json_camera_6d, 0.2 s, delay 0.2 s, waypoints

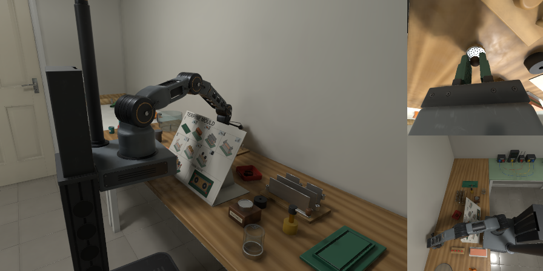R 112 34 1498, -1 95 31, -11 31 -94, 19. Base. Camera 1364, 2 -95 -31
{"arm": {"position": [0.112, 0.034, 1.498], "rotation": [0.994, 0.042, -0.099, -0.107, 0.312, -0.944], "gripper": 0.019}, "base": [0.000, 0.000, 0.000]}

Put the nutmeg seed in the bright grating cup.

{"arm": {"position": [0.110, 0.052, 1.504], "rotation": [0.994, 0.041, -0.098, -0.105, 0.309, -0.945], "gripper": 0.016}, "base": [0.000, 0.000, 0.000]}
